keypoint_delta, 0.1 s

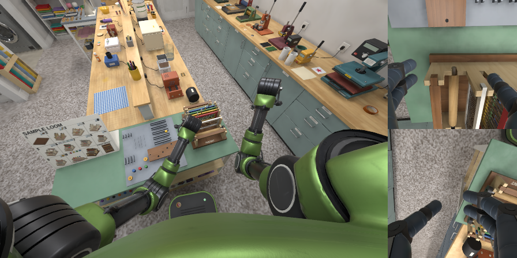R 372 573 506, 6 98 17, -74 15 -65, 30, tips 0 -24 146, 12 23 147, -12 23 147. L -33 727 420, -3 100 6, -23 -6 97, 100, tips 0 59 145, 12 -58 147, -12 -58 147. Base. Camera 899, 0 85 52, 100 0 0

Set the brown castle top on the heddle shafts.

R500500500497500497504499503t500500500i500500500m500500500 L458519486495502498504498491t500500500i500500500m500500500 B500500500
